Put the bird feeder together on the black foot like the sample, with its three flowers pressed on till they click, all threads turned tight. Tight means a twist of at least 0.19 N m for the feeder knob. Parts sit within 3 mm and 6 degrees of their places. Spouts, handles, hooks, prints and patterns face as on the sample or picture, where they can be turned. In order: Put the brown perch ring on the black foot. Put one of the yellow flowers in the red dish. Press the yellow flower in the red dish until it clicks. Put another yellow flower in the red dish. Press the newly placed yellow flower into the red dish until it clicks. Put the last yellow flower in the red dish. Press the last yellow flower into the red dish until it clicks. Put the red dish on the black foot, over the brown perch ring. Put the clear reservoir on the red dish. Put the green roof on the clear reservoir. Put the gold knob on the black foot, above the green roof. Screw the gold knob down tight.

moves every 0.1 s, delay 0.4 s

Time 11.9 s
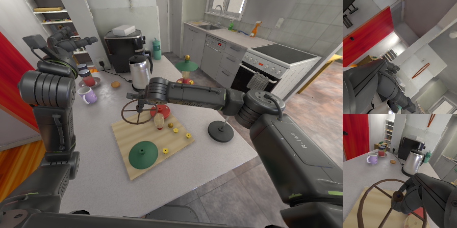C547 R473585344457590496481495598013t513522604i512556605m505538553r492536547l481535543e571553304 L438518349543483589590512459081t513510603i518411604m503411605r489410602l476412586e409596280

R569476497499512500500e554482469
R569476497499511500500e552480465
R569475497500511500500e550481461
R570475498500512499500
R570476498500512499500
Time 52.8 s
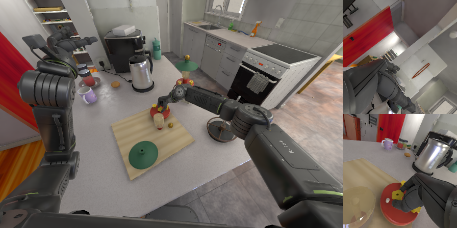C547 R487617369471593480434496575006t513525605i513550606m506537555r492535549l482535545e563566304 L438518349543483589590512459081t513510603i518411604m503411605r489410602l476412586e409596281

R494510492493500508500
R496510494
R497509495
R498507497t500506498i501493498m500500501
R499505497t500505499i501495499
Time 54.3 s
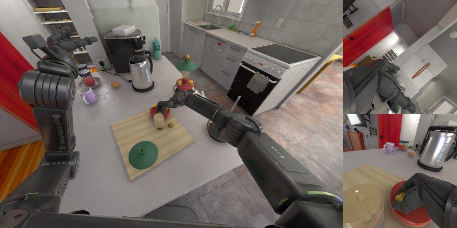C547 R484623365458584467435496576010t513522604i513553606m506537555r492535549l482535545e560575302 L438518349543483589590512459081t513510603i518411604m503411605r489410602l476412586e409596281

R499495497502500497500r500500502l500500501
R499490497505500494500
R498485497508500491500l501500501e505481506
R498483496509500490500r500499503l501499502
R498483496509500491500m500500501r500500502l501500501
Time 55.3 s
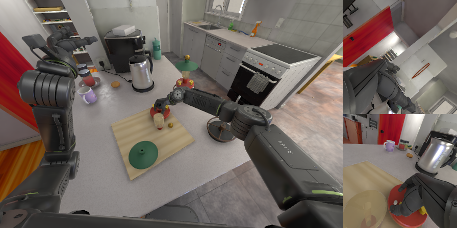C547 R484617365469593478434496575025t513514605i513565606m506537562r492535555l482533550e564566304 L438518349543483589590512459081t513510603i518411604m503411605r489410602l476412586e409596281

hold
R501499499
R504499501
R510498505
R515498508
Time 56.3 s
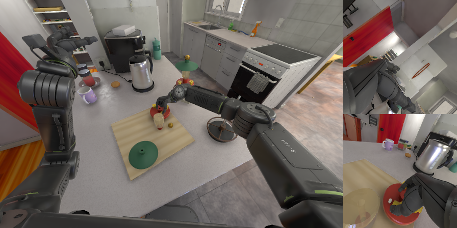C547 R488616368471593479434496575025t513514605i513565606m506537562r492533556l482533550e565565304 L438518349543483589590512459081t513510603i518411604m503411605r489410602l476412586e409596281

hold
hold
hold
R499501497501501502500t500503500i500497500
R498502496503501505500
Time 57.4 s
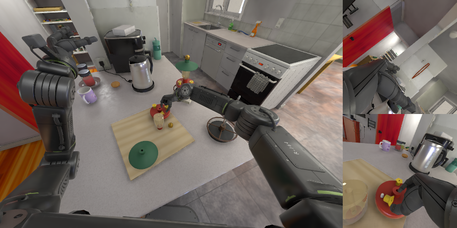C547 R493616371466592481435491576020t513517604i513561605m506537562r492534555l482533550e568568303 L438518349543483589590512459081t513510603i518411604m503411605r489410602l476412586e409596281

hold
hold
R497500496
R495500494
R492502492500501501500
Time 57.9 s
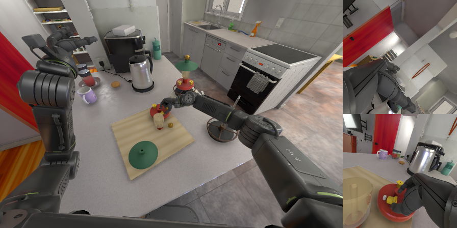C547 R491618370451587488440477577017t513518604i513560605m506537562r492534556l482533551e573575300 L438518349543483589590512459081t513510603i518411604m503411605r489410602l476412586e409596281

R491503491t500502500i500498500
R493505492t500503500i500497500l501500499e496502500
R495507494t501507499i501493499m500500498r500500498l501500498
R497508496t500499500i499500500m499500500r499500500l501500500
R498508497t500504499i500496499r500500499l500500499
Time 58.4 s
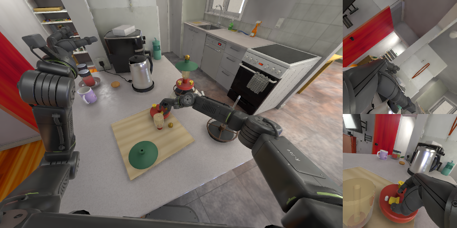C547 R489619368451586488441476577017t513518604i513560605m506537562r492534556l482533551e573575299 L438518349543483589590512459081t513510603i518411604m503411605r489410602l476412586e409596281

R499507497t499498501i499502501m500500501r500500501l500500501
R499505497t500502500i500497500
R499502498t500499501i500500501
Rt500503500i500495500
Rt499503501i500496500
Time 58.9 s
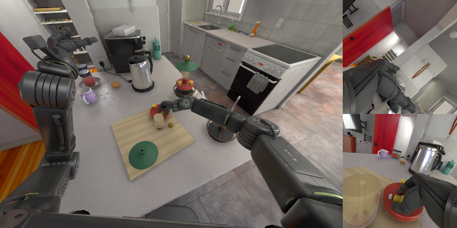C547 R488622367450586488441476577011t513522604i513556605m505537562r492534555l482533549e572576299 L438518349543483589590512459081t513510603i518411604m503411605r489410602l476412586e409596281

R498500498i500494500
R498500498t499503500i501495500
Rt499502499i501496499
Rt499507498i501492497m500500498r500500498l500500498
Rt500511496i502489495m500500497
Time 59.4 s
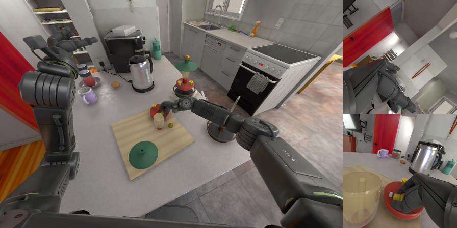C547 R489623368450586488441476577007t514525604i513553606m505537562r492534556l482533550e572577299 L438518349543483589590512459081t513510603i518411604m503411605r489410602l476412586e409597281

Rr500500497l501500498
Rt500512497i502489497m500500497l501500498
R498498498m500500497r500500498
R498496498i501489497r500500498l500500498
R499490498t500510497i501490497m500500497r500500498l500500498
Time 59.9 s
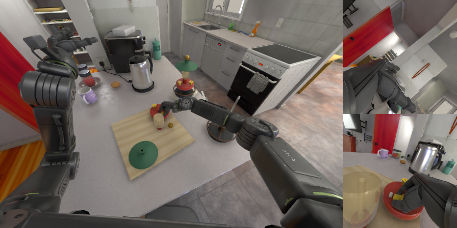C547 R488623368450586488441476577005t514526604i514550605m505537560r492534554l482533548e571577299 L438518349543483589590512459081t513510603i518411604m503411605r489410602l476412586e409597281

R499483497t501506498i501494498r500500498
R500480497t501505499i501495499m500500498r500501498l500501498
R499481497l500501499
R499486497
Ri500495498m500500501
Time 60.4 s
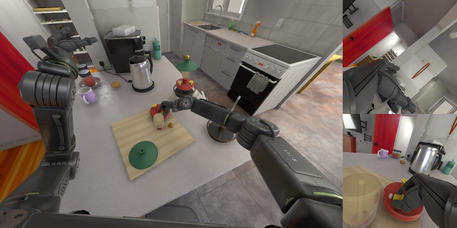C547 R488621368450586488441476577005t513526604i513550606m506537556r492534551l482533546e572576299 L438519349543483589590512459081t513510603i518411604m503411605r489410602l476412586e409596280

hold
hold
R499499498
hold
hold
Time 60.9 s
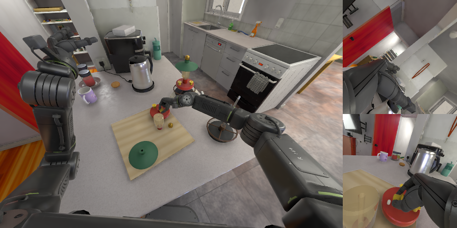C547 R488616367450586489441476577006t513525605i513551606m506537555r492535549l482534545e574573300 L438518349543483589590512459081t513510603i518411604m503411605r489410602l476412586e409596281

R500498498501500499500
R502496498502500497500
R506496498505500492500
R511497499508500488500
R515499499510499484500
R517500499512499482500t501507498e507477504
R518502499512499480500t501506498
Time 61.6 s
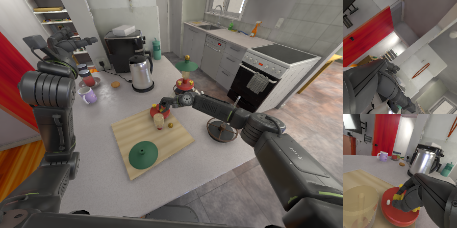C547 R489615368451587489441476577006t513525605i513551605m506537556r492535549l482534545e574572300 L438518349543483589590512459081t513510603i518411604m503411605r489410602l476412586e409596281

R519503499513499480500t502507498i501494498
R519504499513499479500t501508498i501492498m500500499
R519504499513498480500t501509497i501491497m500500498r499501499l500501499
R519504499513499480500t500510497i501490497
R519505499513499480500t500509497i501491497m500501498r500501498
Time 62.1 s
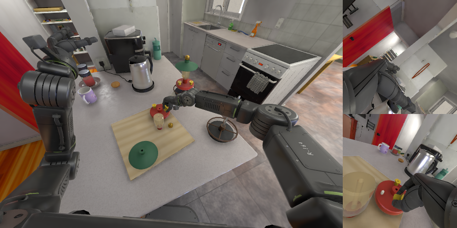C547 R496615369471596502435479573006t514526604i513551605m506537556r492535549l482534545e578563302 L438518349543483589590512459081t513510603i518411604m503411605r489410602l476412586e409596281

R519505500513499479500t500505499i501495499m500500499r500501499
R518505500513499479500m500500501r500500501
R518505500513498479500l500499501e500495500
R519506500513498480500m500500502e499497501
R519506500513499480500e498497501
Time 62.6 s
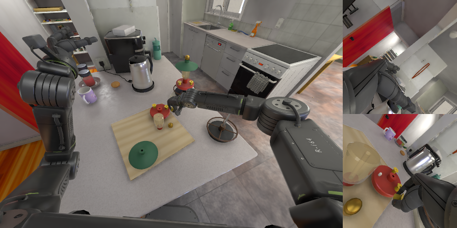C547 R505617370499598520429485569005t514526604i513551605m506537554r491535548l482535544e580557302 L438518349543483589590512459081t513510603i518411604m503411605r489410602l476412586e409596281

R518507500513499481500e499503500
R515512500511499484500e496507501
R512519499508499487500
R507525499505500492500
R503528498503500495500
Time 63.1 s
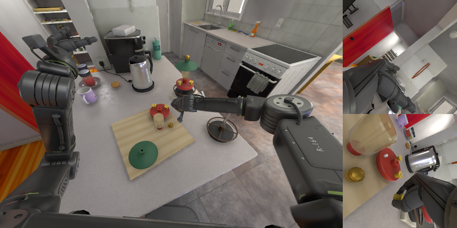C547 R515619371526589538425494565006t514526604i513551606m506537555r491535549l482534545e581555302 L438518349543483589590512459081t513510603i518411604m503411605r489410602l476412586e409596281

R500527498
R499521498
R499514498
R499508498t500504499i500496499
R499504499t500501500i500499500
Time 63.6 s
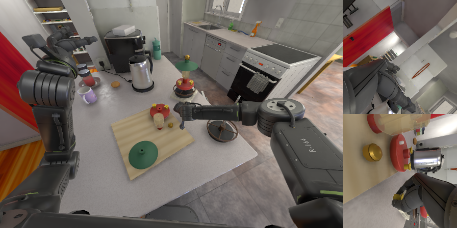C547 R520628372540578548424500565006t514526604i513551606m506537555r491535549l482534545e579561301 L438518349543483589590512459081t513510603i518411604m503411605r489410602l476412586e409596281

Rt500499500i500501500
Rt500499500i500501500
Rt500498500i500502500
Rt501497500i500502500
Rt500493500i500507499m500500501r500500501l500500501
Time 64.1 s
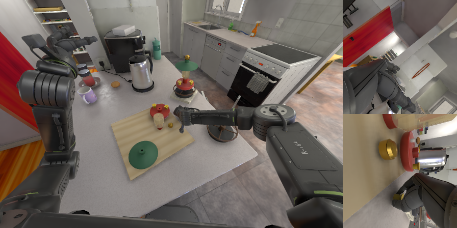C547 R520633372541578548424500564006t514526604i513552606m506537555r491535549l482534545e578564301 L438518349543483589590512459081t513510603i518411604m503411605r489410602l476412586e409596281

Rt500486500i500514499m500499503r500498503l500500502
Rt500485500i500513499m500499503r500499504l500500503
Rt500487499i500507500m500500505r500499504
Rt500492499i500501500r500500503
R499500499t500501500i500498500l500500501
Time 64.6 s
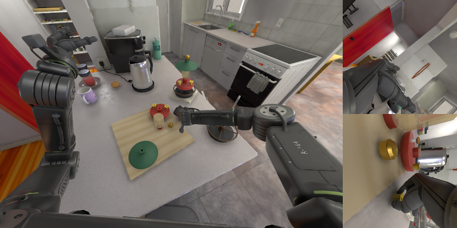C547 R520633372541578548424500564011t513523604i513555606m506537556r491535549l482534545e578564301 L438518349543483589590512459081t513510603i518411604m503411605r489410602l476412586e409596281

Rt499506500m499500502
Rr500500501l500500501
Rt500504500
hold
Rl501499501
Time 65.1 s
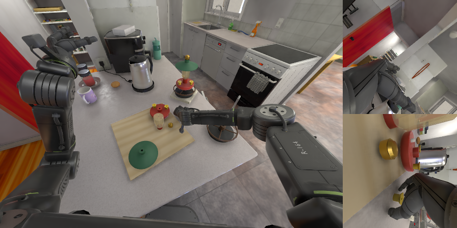C547 R520633372541578548424500564030t513508604i513565605m506537561r491534555l481534548e578564301 L438518349543483589590512459081t513510603i518411604m503411605r489410602l476412586e409596281

hold
R499500499499501501500l501499501
R499499499499502503500
R499498499497505507500
R500497500496508511500
R500497500494511514500
R500496500493513516500
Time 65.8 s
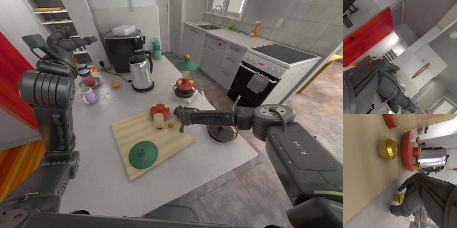C547 R520633372540578547424500565025t513513604i513565605m505537563r492534555l482533550e578564301 L438518349543483589590512459081t513510603i518411604m503411605r489410602l476412586e409596281

R501496500493514518500e504503498
R501495500493515518500
R501495500493515518500
R501496499493514518500
R501496499493514518500
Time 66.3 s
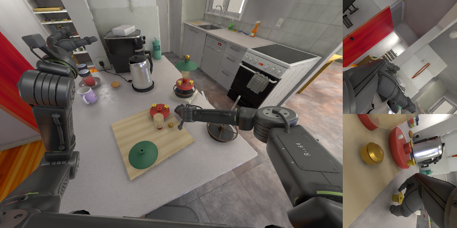C547 R520632372531588536434493575025t513513604i513565605m505537563r492534555l482533550e580565300 L438518349543483589590512459081t513510603i518411604m503411605r489410602l476412586e409596281

R502496499493514518500
R502496499492514518500
R502497499492514518500
R503497500493515518500
R503497499493515518500
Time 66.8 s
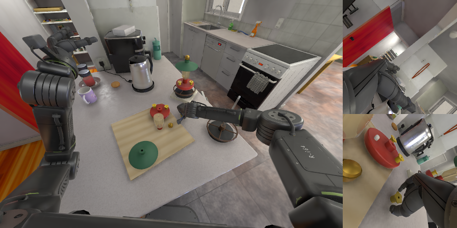C547 R520631372513597522454486588025t513513604i513565605m505537563r492534555l482533550e583567299 L438518349543483589590512459081t513510603i518411604m503411605r489410602l476412586e409596281

R503497499493515518500
R503497499493514519500
R503498499493514518500
R502498498493514518500e505505496
R502498498494512515500
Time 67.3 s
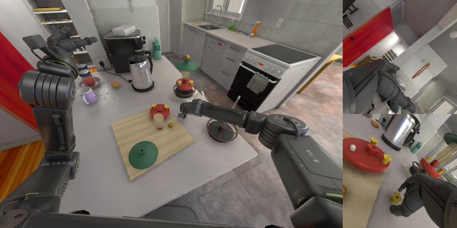C547 R521629372490599511478487597025t513513604i513565605m505537563r492534555l482533550e586570296 L437518349543483589590512459081t513510603i518411604m503411605r489410602l476412586e409596281

R501498498495509512500
R500499498497506507500
hold
hold
hold
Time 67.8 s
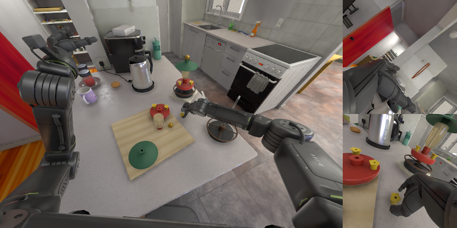C547 R522628372467594506499494600025t513513604i513565605m505537563r492534555l482533550e589573294 L437518349543483589590512459081t513510603i518411604m503411605r489410602l476412586e409596281

hold
R498502499t500502500i500498500
R498505499t500507500i500493500m500500498r500500498l500500499
R497509499t500504500i500496500m501500500r501500500l500500501
R496511498t500504500i500496500r500500501l500500501
R496510498t500503500i500496500m500500501r500500501l500500501
R497507498
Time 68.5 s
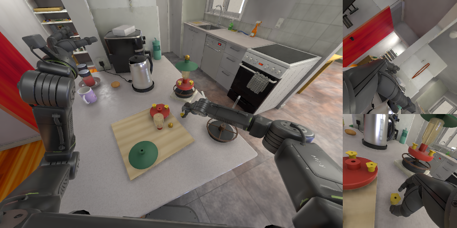C547 R522628372463593505503496600024t513514604i513564605m505537563r492534555l482533550e589574293 L437518349543483589590512459081t513510603i518411604m503411605r489410602l476412586e409596281

R498504498500500500500t500503500i500496500
R499502498t500503500i500496500
Rt500503500
Rt500503500i500496500
Rt500504500i500496500
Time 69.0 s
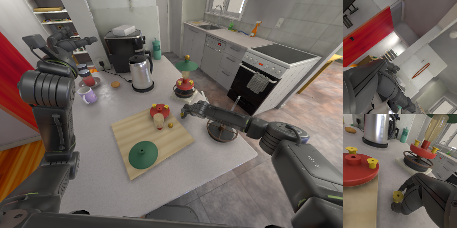C547 R521632372463593505503496600014t513520604i513557605m505537562r492534556l482533551e588576293 L437518349543483589590512459081t513510603i518411604m503411605r489410602l476412586e409596281

Ri500496500
Rt499504500i500495500
Rt499502499i500497499l500500499
Rt500507498i501493497m500500498r500500498l500500498
Rt501512496i502489495m500500497l501500498
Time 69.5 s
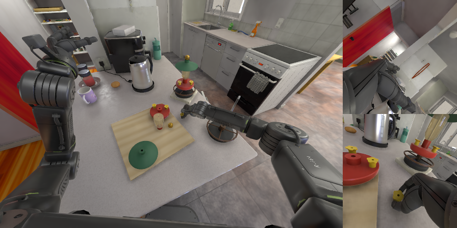C547 R521633372463593505503496600009t513523604i513553605m505537562r492534556l482533551e588576293 L437518349543483589590512459081t513510603i518411604m503411605r489410602l476412586e409596281

R499498498r500500497l501500498
R499494498i502491497m500500497l501501498
R498486498m500500497r500500498
R498477498i501490497r500500498l500500498
R495471498500497500500m500500497r500500498l500500498
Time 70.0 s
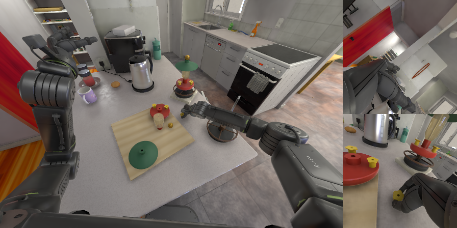C547 R521633372463593505503496600006t513525604i513550605m505537561r492534554l482533549e588576293 L437518349543483589590512459081t513510603i518411604m503411605r489410602l476412586e409596281

R490470498500494500500
R483474497500490500500m500500498r500500498l500500498
R475480497500486500500m500500498r500500498
R469487496500481500500
R464492496500478500500e478490513
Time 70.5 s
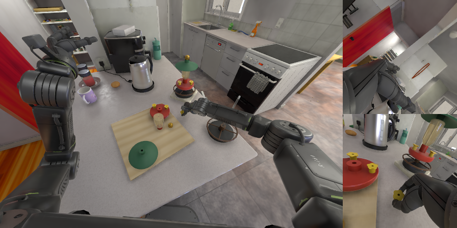C547 R520625372463593504502496600005t513526604i513551605m505537556r492534551l482533546e589572294 L437518349543483589590512459081t513510603i518411604m503411605r489410602l476412586e409596281

R462495496500477500500m500501498r500501499l500501499
R461496496500477500500
R461497495500477500500
R461496495500476500500
R463497495501477500500r499501499l500501499
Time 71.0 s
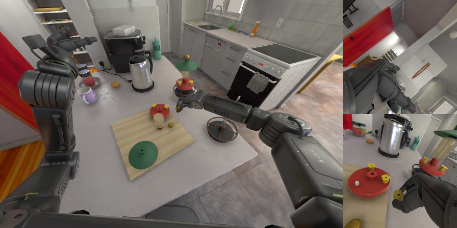C547 R510618371463593495478496598006t513526604i513551605m505537554r492534549l482533544e583567298 L437518349543483589590512459081t513510603i518411604m503411605r489410602l476412586e409596281

R466497495501479501500
R471498495501483501500
R479498495500488500500
R486499496500492500500
R493499496
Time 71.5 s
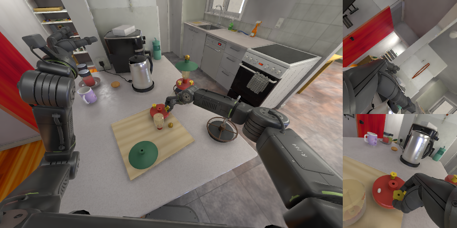C547 R496617370466593484450497587006t513526604i513551605m505538552r492535548l482535543e572568302 L438518349543483589590512459081t513510603i518411604m503411605r489410602l476412586e409596281

hold
hold
hold
R498501497
R495503495
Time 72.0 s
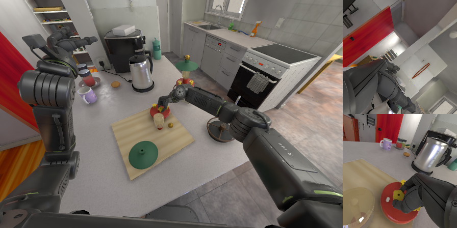C547 R488617369469593478436496576006t513526604i513551605m505538552r491535547l482535543e563569303 L438518349543483589590512459081t513510603i518411604m503411605r489410602l476412586e410596281

R492505492499500501500
R490507490
R490507490499500501500
R492506491
hold
R497502496
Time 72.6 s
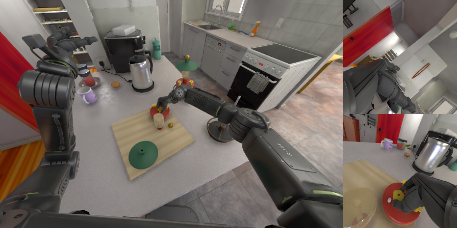C547 R486618368468592478435496576006t513526604i513551605m505538552r491535547l482535543e563571303 L438518349543483589590512459081t513510603i518411604m503411605r489410602l476412586e409596281

R498500497
hold
hold
hold
hold
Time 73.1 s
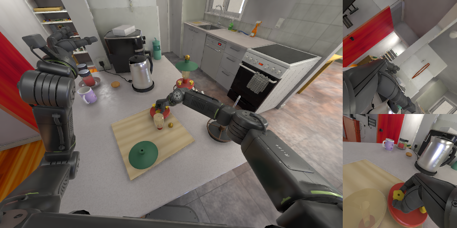C547 R484620366468592477435496576006t513526604i513551605m505538552r491535547l482535543e562572303 L438518349543483589590512459081t513510603i518411604m503411605r489410602l476412586e409596281

hold
R499502497
R499503497
R499505497
R499506497
R499506497
R499505497
R499504498t500509498r500501500
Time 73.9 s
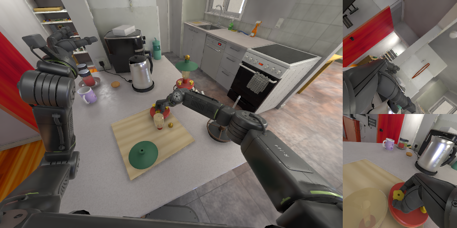C547 R483621366468592477435496576006t513526604i513551605m505538552r491535547l482535543e562572302 L438518349543483589590512459081t513510603i518411604m503411605r489410602l476412586e409596281

hold
hold
hold
R499499497
hold
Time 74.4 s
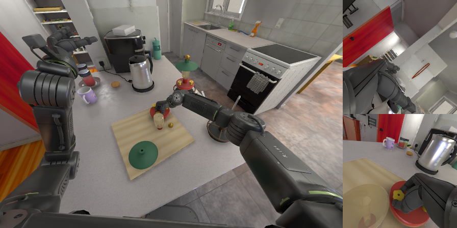C547 R483623366468592477435496576006t513525604i513550605m505538552r491536547l482535543e561573302 L438518349543483589590512459081t513510603i518411604m503411605r489410602l476412586e409596281

hold
Rt501505499i501495499
R499500497t501500500i500499500
Rt500499500i500501500
Rt500498500i500501500
R499500498t500498500i500502500
Rt500497500i500503500
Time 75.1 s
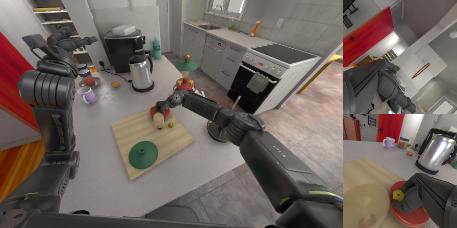C547 R483623366468592477435496576007t512525604i513551605m505538552r491536547l482535543e561573302 L438518349543483589590512459081t513510603i518411604m503411605r489410602l476412586e409596281

Rt500492500i500510500m500499504r500498502l500499503
Rt500491500i500510500m500499503r500498503
Rt500490500i500508500m500498506r500498506l501498505
Rt500494500m500499506l500500503
Rt500499500m500500505
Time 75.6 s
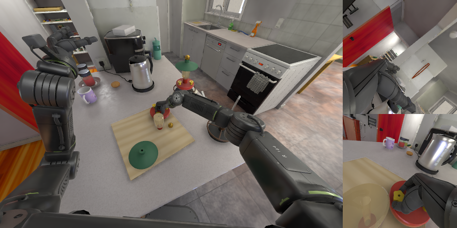C547 R483623366468592477435496576013t512521604i513556605m505538553r491536548l482535543e561573302 L438518349543483589590512459081t513510603i518411604m503411605r489410602l476412586e409596281

R499496497i499501500m500501504r500500502l500500501
R499490497r500500502l500500501
R499484497501500499500i500501500
R499480498l500500501e501487504
R499482498501500499500e501488503
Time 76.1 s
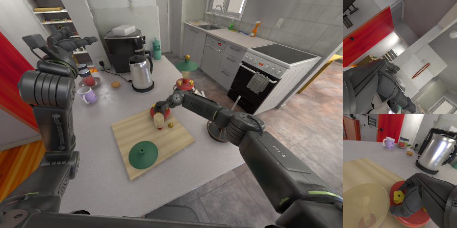C547 R483623366468592477435496576024t512513604i513564605m505536561r491534554l481534548e561573302 L438518349543483589590512459081t513510603i518411604m503411605r489410602l476412586e409596281

hold
hold
hold
hold
R497499501
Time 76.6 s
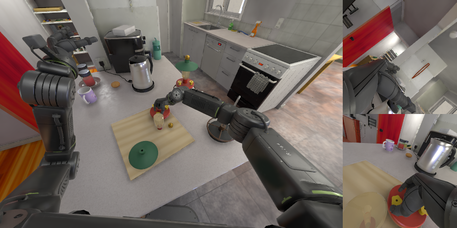C547 R483617366469592478435496576024t512514604i513565605m505537562r491534555l481534549e563569303 L438518349543483589590512459081t513510603i518411604m503411605r489410602l476412586e409596281

R494500505
R490501509
R488504511
R491507508
R495510503
R498511500
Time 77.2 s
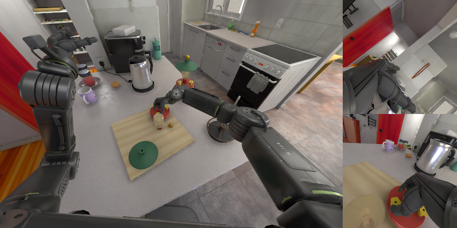C547 R482617367469592478435496576024t512514604i513565605m505537562r491534555l481534549e559569304 L438518349543483589590512459081t513510603i518411604m503411605r489410602l476412586e409596281

R499514498
R499515497
R498515497t496500501
R497515497t494499502
Rt493498502
